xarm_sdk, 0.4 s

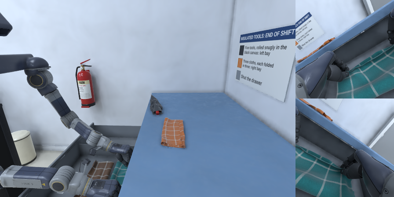R 619 -148 712, 45 12 -88, 89 1 45, 0, tips 15 40 125, 21 54 126, 4 53 125, -13 50 122, -28 52 109. L 617 45 712, 45 -12 -88, -89 -1 -45, 0, tips 14 -37 125, 21 -50 126, 4 -52 126, -13 -50 122, -28 -52 109. Base. Camera 803 -609 1282, -12 95 -30, 99 11 -4
right.set_servo_cartesian([618.8, -148.2, 712.1, 152.8, -6.0, 93.5])
right.set_gripper_position(0)
right.move_thumb(15.0, 40.0, 125.1)
right.move_index(21.1, 53.6, 126.2)
right.move_middle(3.9, 52.5, 125.4)
right.move_ring(-12.7, 50.4, 121.6)
right.move_little(-27.8, 52.1, 109.2)
left.set_servo_cartesian([616.6, 45.2, 712.0, -152.8, -6.4, -92.7])
left.set_gripper_position(0)
left.move_thumb(14.3, -37.5, 125.1)
left.move_index(21.1, -50.3, 125.5)
left.move_middle(4.1, -51.6, 125.6)
left.move_ring(-12.7, -50.4, 121.8)
left.move_little(-28.1, -52.1, 109.2)
base.move(0.0, 0.0, 0.0)

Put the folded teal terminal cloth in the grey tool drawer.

right.set_servo_cartesian([618.8, -148.1, 712.0, 152.8, -6.0, 93.5])
right.set_gripper_position(58)
right.move_thumb(14.9, 36.2, 124.3)
right.move_index(21.2, 57.4, 125.3)
right.move_middle(3.9, 57.6, 125.4)
right.move_ring(-12.6, 56.7, 121.6)
right.move_little(-27.7, 59.1, 109.2)
left.set_servo_cartesian([617.0, 45.0, 711.7, -152.8, -6.4, -92.7])
left.set_gripper_position(60)
left.move_thumb(14.9, -36.4, 124.0)
left.move_index(20.8, -57.9, 125.0)
left.move_middle(3.9, -57.5, 124.7)
left.move_ring(-12.4, -57.6, 121.5)
left.move_little(-27.9, -59.0, 109.2)
base.move(0.0, -0.1, 0.0)
